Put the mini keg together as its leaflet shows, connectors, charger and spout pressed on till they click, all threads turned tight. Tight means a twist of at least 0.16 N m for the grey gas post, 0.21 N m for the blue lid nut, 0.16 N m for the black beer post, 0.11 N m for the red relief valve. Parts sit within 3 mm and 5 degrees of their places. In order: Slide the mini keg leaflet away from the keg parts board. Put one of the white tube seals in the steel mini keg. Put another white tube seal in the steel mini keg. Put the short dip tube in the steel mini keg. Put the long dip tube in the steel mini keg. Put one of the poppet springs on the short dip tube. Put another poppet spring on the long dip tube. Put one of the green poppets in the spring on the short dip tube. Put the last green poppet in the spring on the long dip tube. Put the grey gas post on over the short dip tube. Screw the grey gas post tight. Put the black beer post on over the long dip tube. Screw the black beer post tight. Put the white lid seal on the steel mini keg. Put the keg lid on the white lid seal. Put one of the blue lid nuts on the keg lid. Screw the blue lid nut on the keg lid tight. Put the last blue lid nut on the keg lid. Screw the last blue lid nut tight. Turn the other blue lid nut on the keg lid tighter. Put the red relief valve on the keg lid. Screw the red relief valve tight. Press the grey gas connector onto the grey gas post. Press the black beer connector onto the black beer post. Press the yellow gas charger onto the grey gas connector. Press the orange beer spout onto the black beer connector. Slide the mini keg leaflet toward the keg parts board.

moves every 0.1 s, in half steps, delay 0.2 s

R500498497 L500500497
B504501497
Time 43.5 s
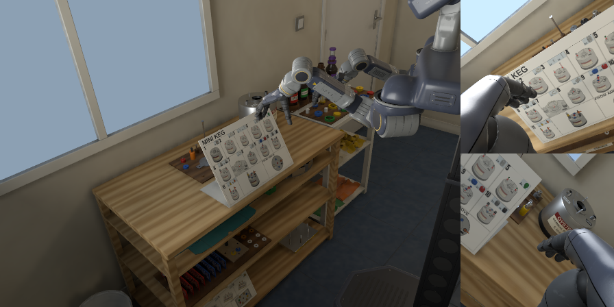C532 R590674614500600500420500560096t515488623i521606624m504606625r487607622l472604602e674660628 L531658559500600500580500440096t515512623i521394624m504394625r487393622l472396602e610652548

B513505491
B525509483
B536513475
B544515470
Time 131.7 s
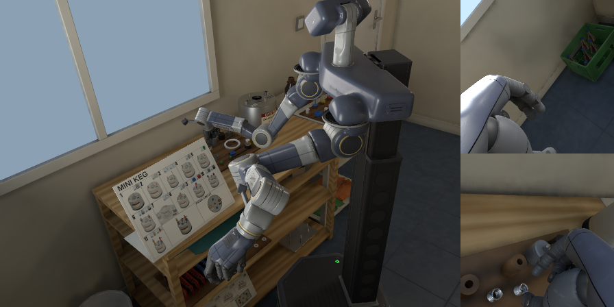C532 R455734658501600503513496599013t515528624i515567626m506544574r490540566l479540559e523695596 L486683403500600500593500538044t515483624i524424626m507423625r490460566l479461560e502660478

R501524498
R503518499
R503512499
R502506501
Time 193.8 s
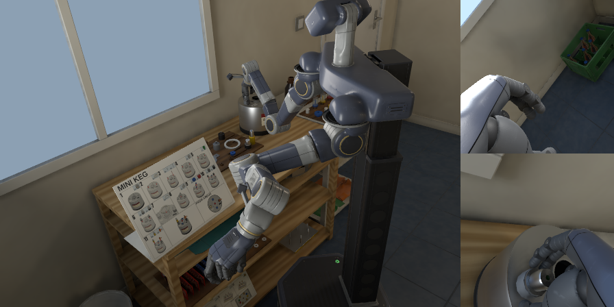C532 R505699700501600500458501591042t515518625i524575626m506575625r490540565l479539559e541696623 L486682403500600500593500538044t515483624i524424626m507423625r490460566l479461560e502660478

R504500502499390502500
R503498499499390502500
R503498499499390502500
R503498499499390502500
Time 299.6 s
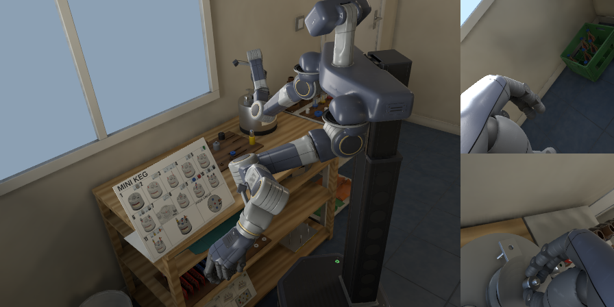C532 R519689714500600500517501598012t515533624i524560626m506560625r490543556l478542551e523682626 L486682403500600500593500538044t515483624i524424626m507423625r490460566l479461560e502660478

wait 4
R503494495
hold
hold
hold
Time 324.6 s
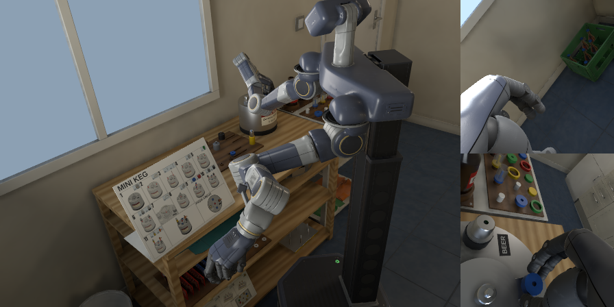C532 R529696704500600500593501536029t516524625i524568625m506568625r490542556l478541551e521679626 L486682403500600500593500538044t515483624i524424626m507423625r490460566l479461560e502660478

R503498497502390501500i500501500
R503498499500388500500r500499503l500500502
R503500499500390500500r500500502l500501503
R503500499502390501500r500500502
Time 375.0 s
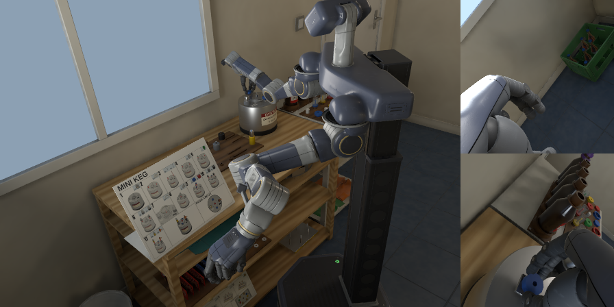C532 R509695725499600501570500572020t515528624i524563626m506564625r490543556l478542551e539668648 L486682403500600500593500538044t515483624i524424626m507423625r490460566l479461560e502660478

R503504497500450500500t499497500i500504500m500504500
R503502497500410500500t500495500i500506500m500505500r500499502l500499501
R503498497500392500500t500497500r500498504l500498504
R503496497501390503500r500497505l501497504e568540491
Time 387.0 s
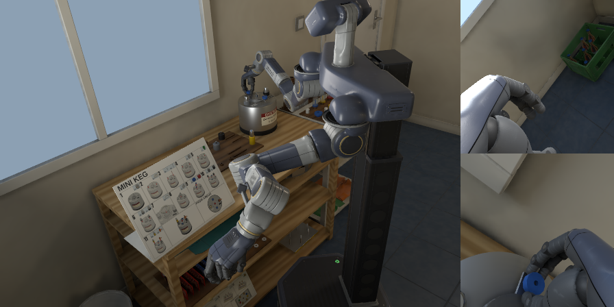C532 R509696724500600500450500586020t515529624i524562625m506564626r490540562l479540556e561681646 L486682403500600500593500538044t515483624i524424626m507423625r490460566l479461560e502660478

R501498498500610500500l500500498
R501498498500608500500t502518495r500501497l500501498e436460515
R501498498498608499500
R503498497498602499500
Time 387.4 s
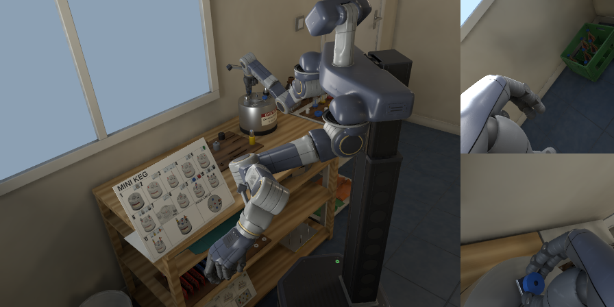C532 R509696725499600500529500596019t514529624i524562625m506564626r490540559l479540553e550678646 L486683403500600500593500537044t515483624i524424626m507423625r490460566l479460560e502660478

R502496496501566498500t502519494r500501499l500501498
hold
R503496495498504499500
Ri498492497r500501499
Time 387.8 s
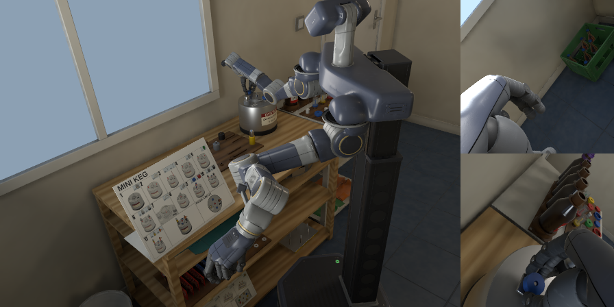C532 R509696725500600501571499570019t514529624i524562625m506564626r490541557l478542551e539668648 L486683403500600500593500537044t515483624i524424626m507423625r490460566l479461560e502660478

R502498496t502515496i498493498m500491497
R502498496499498502500t500506499i499497499m500497499
R502496496499496502500t500499500i500501500m500501500r500499501
R502498496500494500500t500498500i500502500m500502500
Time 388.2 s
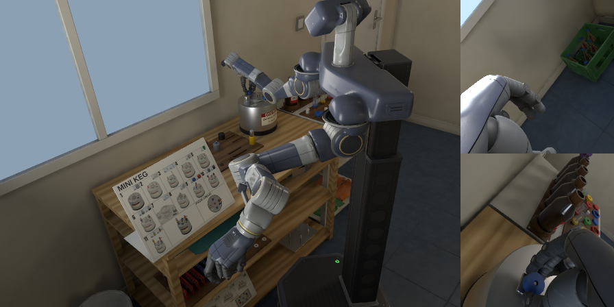C532 R509696725500600500571500571020t515529625i524563626m507564626r490542556l478542551e539667648 L486682403500600500593500538044t515483624i524424626m507423625r490460566l479461560e502660478

R502498496500486500500t500497500i500502500m500503500
R503498499500452500500t500496500i500503500m500504500
R503498499500414500500t500495499i500507499m500505499r500500503l500500503e567560489
R505498498500394500500t500497500i500506500m500503500r500499504l500499503
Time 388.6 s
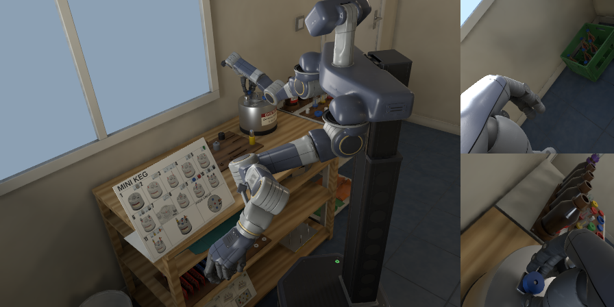C532 R508696725500600500549500587028t514525625i524567626m507569626r490541557l478542551e543672647 L486683403500600500593500538044t515483624i524424626m507423625r490460566l479461560e502660478

R505498498499390502500i500503500m500501500l501498506
R503498499499390502500r500499505l500499503
R501498498501390503500
R501498498501390503500r499501503l500500502e540486514
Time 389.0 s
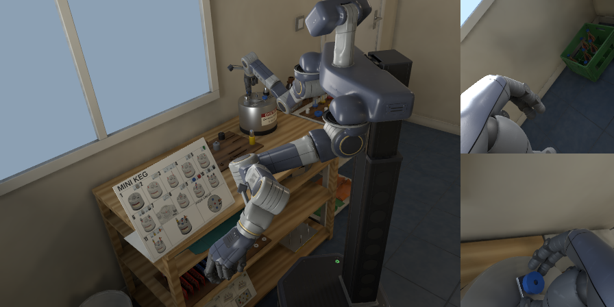C532 R509696724501600499469501595034t514523625i524571626m507571626r491540563l478540556e557681645 L486682403500600500593500538044t515483624i524424626m507423625r490460566l479461560e502660478

R503498499501390503500r500500502
R504498500499394502500r500500502
R503496499499400502500l500500501
R503496499501430503500
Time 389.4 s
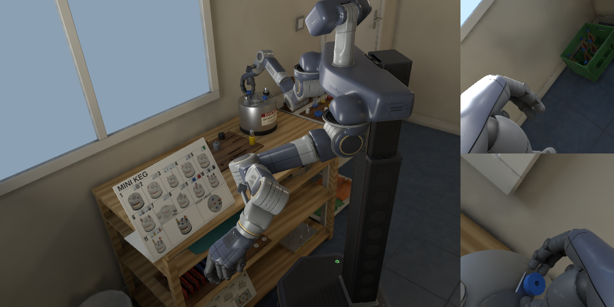C532 R509696724501600500414501552033t515523625i524571626m507571626r490540566l478540558e563675650 L486682403500600500593500538044t515483624i524424626m507423625r490460566l479461560e502660478

R501496498501470503500
Rl501499501
hold
Rt500503500i500498500m500497500
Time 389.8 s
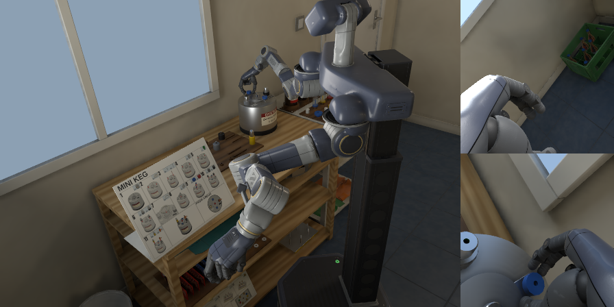C532 R509696724500600500403500522034t515523625i524571626m507571626r490540566l478540559e562667654 L486682403500600500593500538044t515483624i524424626m507423625r490460566l479461560e502660478

Rt500506500i500494500m500494500
R503498499500502500500t500506500m500494500
R503498499500504500500t500506500i500494500m500494500
R501498498500506500500t500501500i500494500m500494500
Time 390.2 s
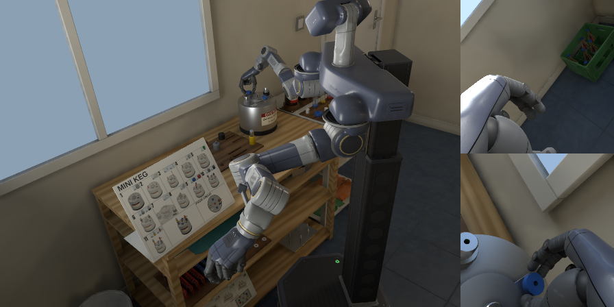C532 R509696724500600500403500523024t515527625i524566626m507566626r490540566l479539559e562667654 L486682403500600500593500538044t515483624i524424626m507423625r490460566l479461560e502660478

R501498498500506500500t500502499i499499500m500498499
R502498496500504500500t501509498i499497499m499496498r500500499
R503498497500504500500t502517496i499495498m499494497r500500497l500500497
R503498499500506500500t503520494i499492497m499491496
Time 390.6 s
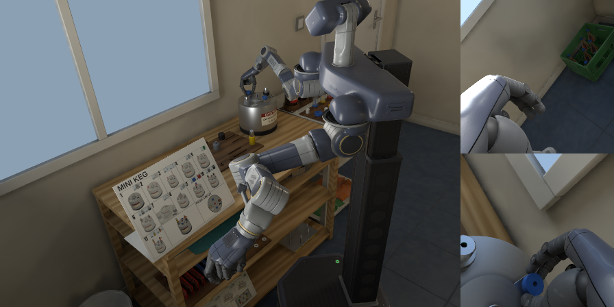C532 R509696724500600500404500527022t514527625i524564626m507564626r490540566l479539559e562668653 L486682403500600500593500538044t515483624i524424626m507423625r490460566l479461560e502660478

R503498499500536500500r500500497l501500497
R501498498500578500500t502519494i498490497m500490496r500500497l501501498
R501498498500602500500m500491497r500500497l501501498
R501498498500608500500r500500497l500500498
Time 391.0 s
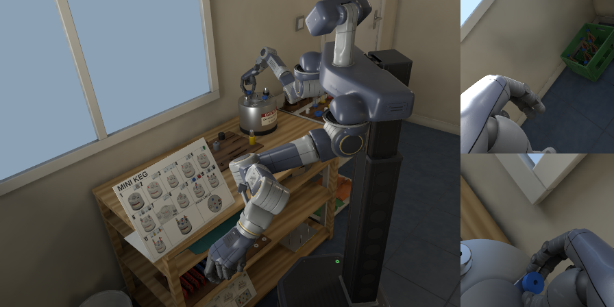C532 R509696725500600500416500554019t515530624i524564625m506563625r490540562l479539556e563675650 L486682403500600500593500538044t515483624i524424626m507423625r490460566l479461560e502660478

R501496498500610500500r500500497l500500498e477522483
R501498498500610500500
R501498498501610498500r500501498l500501498
R501496498501610498500
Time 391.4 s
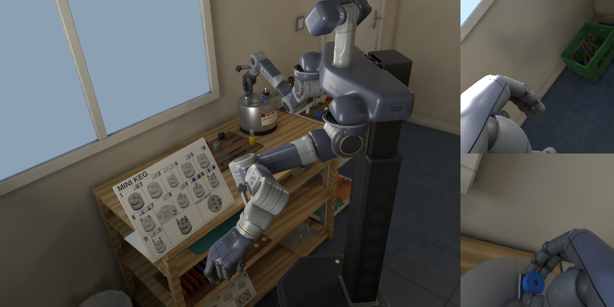C532 R509696724499600500492500600019t513530624i524564625m506563626r491540559l479540553e558681645 L486682403500600500593500538044t515483624i524424626m507423625r490460566l479461560e502660478

R501498498501610498500
R503496499498606499500t504518494r499501499l500501499e424426518
R502496496498578499500
R502496496501536498500
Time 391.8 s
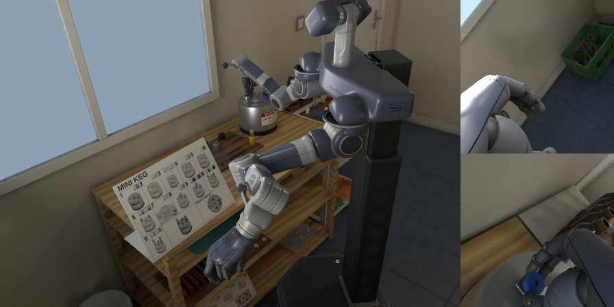C532 R509696725499600500559501581019t513529624i524563625m506563626r490541558l479541552e543671647 L486683403500600500593500537044t515483624i524424626m507423625r490460566l479461560e502660478

Rr500501499
hold
hold
hold
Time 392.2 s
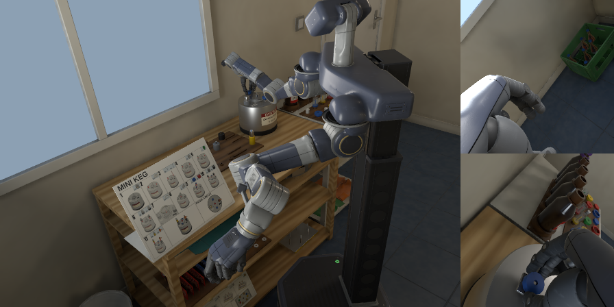C532 R509696725500600501571500570019t514529624i524564625m506563626r490542556l478542551e540667648 L486682403500600500593500538044t515483624i524424626m507423625r490460566l479461560e502660478

Rt504518495r500501499
hold
R502494496
hold
hold
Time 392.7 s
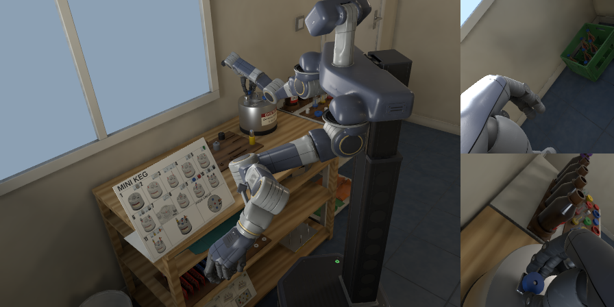C532 R509696724500600500571500570019t515529624i524564626m506563626r490543556l478542551e540667648 L486682403500600500593500538044t515483624i524424626m507423625r490460566l479461560e502660478

R502496496500498500500t502513497i499493498m500493498
R501496498500496500500t501504499i500498499m500498499
R501496498500494500500t500499500i500501500m500501500
R502496496500484500500t500498500i500502500m500502500
R501496498499448502500t500497500i500503500m500503500
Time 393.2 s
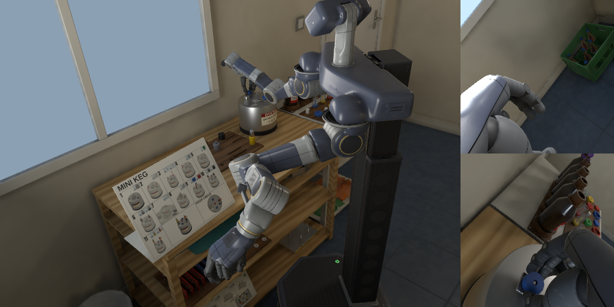C532 R509696724500600500569500572022t515528625i524565626m506565626r490543556l478542551e540668648 L486682403500600500593500538044t515483624i524424626m507423625r490460566l479461560e502660478

R503498499499412502500t500496500i500504500m500505500r500500501
R503500497500394500500t500495500i499504500m500505499r500497503l501498503e574556488
R503500497500390500500r500498506l500498506
R503498497500390500500m500501499r500499504l501498505
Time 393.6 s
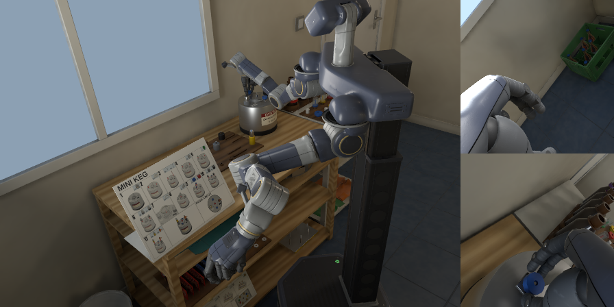C532 R508696724500600500519500598031t515524625i524570626m506570626r490542557l479541552e552678646 L486683403500600500593500538044t515483624i524424626m507423625r490460566l479461560e502660478

R504498500499390502500r500500503l500500502
R503500499499390502500r500500502l500500502
R503498499501390503500r500500502
R503498499499394502500r500500502l500499502
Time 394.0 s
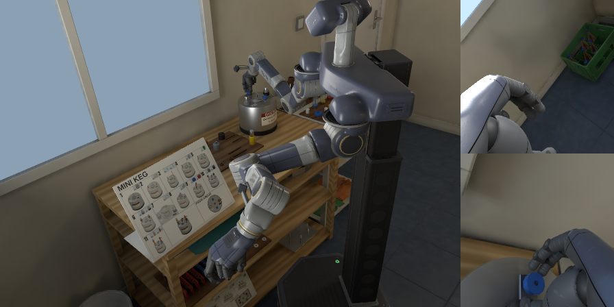C532 R509696724501600499449501586034t514523625i523571626m506571625r490540562l479539556e562680647 L486682403500600500593500538044t515483624i524424626m507423625r490460566l479461560e502660478

R504498500499402502500r500500502l500500502
R502496496500434504500r500500502
R502496496501472503500r500500502
R502498496500494500500
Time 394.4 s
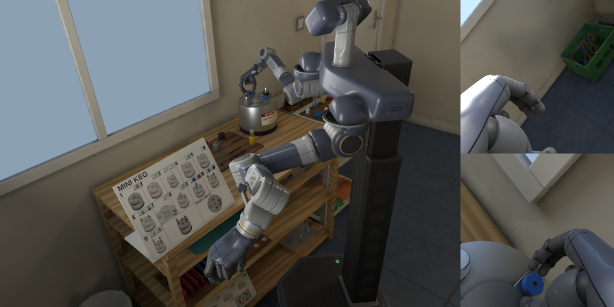C532 R509696725500600500403500525034t514523625i523571626m506571625r490540565l478539559e561668653 L486682403500600500593500538044t515483624i524424626m507423625r490460566l479461560e502660478

hold
hold
hold
R504500500
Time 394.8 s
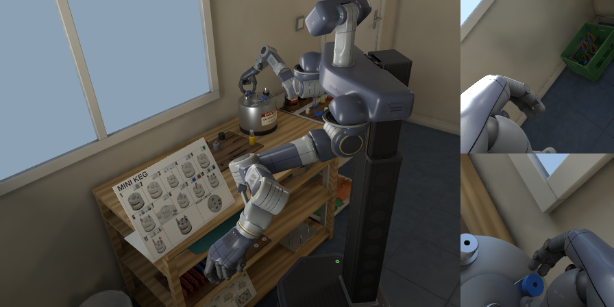C532 R509696724500600500402500522034t514523625i523571626m506571625r490540566l478539559e561667654 L486683403500600500593500538044t515483624i524424626m507423625r490460566l479461560e502660478

R504500500
hold
R503498499
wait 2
R502498496500502500500t501506500i500494500m500495500
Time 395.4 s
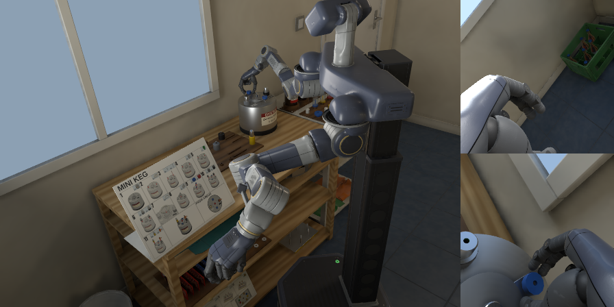C532 R509696725500600500402500522034t514523625i523571626m506571625r490540566l478539559e561667654 L486682403500600500593500538044t515483624i524424626m507423625r490460566l479461560e502660478

R502498496500504500500
R503498499500504500500t500506500i500494500m500495500
R503498499500504500500t500500499i500494500m500495500
R501498498500506500500i500494499m500495500
R501498498500506500500i500499499m500495500
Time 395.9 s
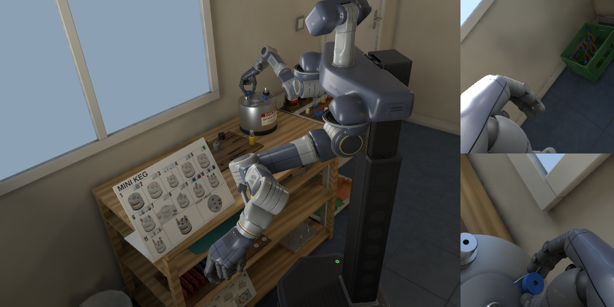C532 R509696725500600500403500525023t515527625i524564626m506565625r490540566l478539559e561668653 L486682403500600500593500538044t515483624i524424626m507423625r490460566l479461560e502660478

R503498497500504500500t500506499i500497499m500499499
R505498498500512500500t501513498i499495499m500498499r500500498l501500498e511510496
R505500498500548500500t501515497i499493499m500497498r500500497
R503498499500588500500t502512497i499493498m500495498l501500497
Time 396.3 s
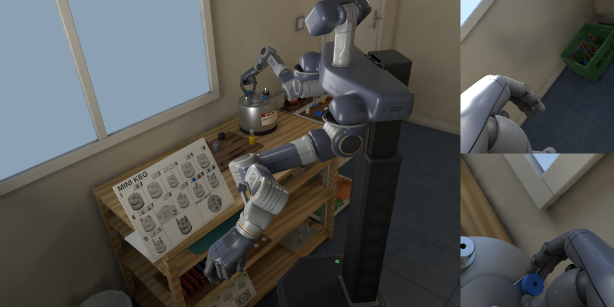C532 R509696725500600500404500529022t515526624i524563625m506563625r490540566l478539559e562670653 L486683403500600500593500538044t515483624i524424626m507423625r490460566l479461560e502660478

R503500499500606500500t502513497i499491497m500493497r500500497
R501500498500610500500t502514497m500492497r500500497l501500498
R501498498500610500500t502516496i498490497m499491497r500500497l500500498
R503498499500610500500t503516495r500500497l500500498
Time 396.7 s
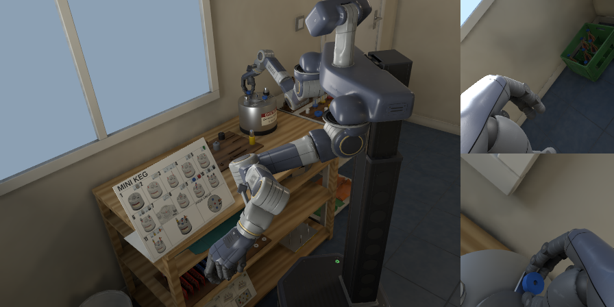C532 R509696724500600500450500586020t514528624i525562626m507564625r490540562l479539556e562681646 L486683403500600500593500538044t515483624i524424626m507423625r490460566l479461560e502660478

R503498499500610500500l500500498e447478506
R503498499500608500500r500501497l500501498
R503498499499606497500
R503498497499602497500
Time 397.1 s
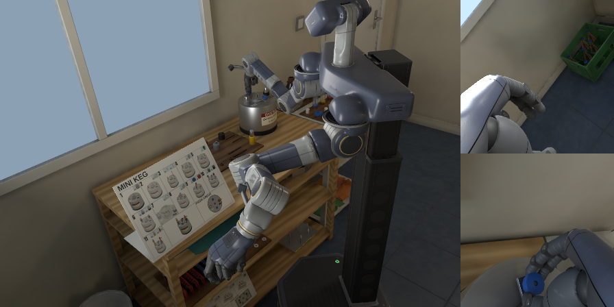C532 R509696725499600500519500598019t515528624i524562626m506563625r491540559l479539554e551677646 L486683403500600500593500538044t515483624i524424626m507423625r490460566l479461560e502660478

R502498496501566498500t503517495r499501499l500501498
R503498495502524501500
hold
R503498497r500501499
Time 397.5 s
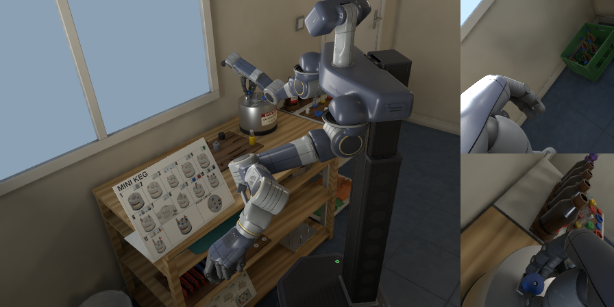C532 R509696725500600500571500570019t515528624i524562626m506563625r490541557l478541551e540667648 L486683403500600500593500537044t515483624i524424626m507423625r490460566l479461560e502660478

Rt502514496i498493497m500494497
R502498496498498499500t501505499i499497499m500498499
R502498496500496500500t500499500i500501500m500501500r500499501
R502498496500492500500t500498500i500502500m500502500
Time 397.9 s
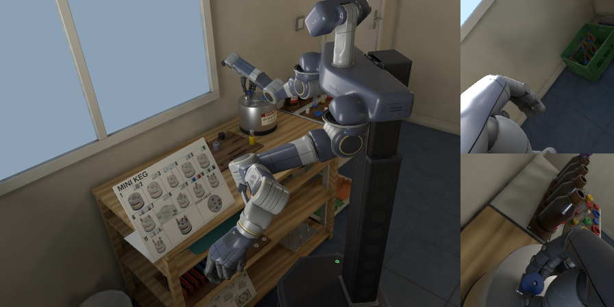C532 R509696725500600500571500570020t515528624i524562625m506563625r490542556l478541551e540667648 L486682403500600500593500538044t515483624i524424626m507423625r490460566l479461560e502660478

R503498499500486500500t500497500i500502500m500503500
R503498499500454500500t500496500i500503500m500504500
R503498499499414502500t500495500i500507500m500505500r500500503l500499503e567558489
R503498497499394502500t500498500i500506500r500499504
